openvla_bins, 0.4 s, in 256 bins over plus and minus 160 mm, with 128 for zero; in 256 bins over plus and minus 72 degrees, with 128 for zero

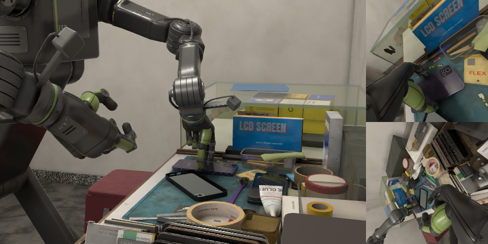R -99 -10 656, 30 -20 93, 56 83 0, 13, tips 18 27 107, 18 67 108, 6 44 74, -10 40 66, -21 39 60. L 57 100 1062, 1 98 21, -26 21 -94, 72, tips 15 -3 125, 23 -90 125, 7 -90 125, -10 -40 66, -21 -39 60. Base. Camera 349, -1 -98 -21

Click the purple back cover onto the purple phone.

128 128 128 128 128 128 36 128 128 128 128 128 128 128 128 128 128 128 128 128 128 128 128 119 126 128 128 128 191 128 128 128 128 128 128 128 128 128 128 128 128 128 128 128 128 128 128
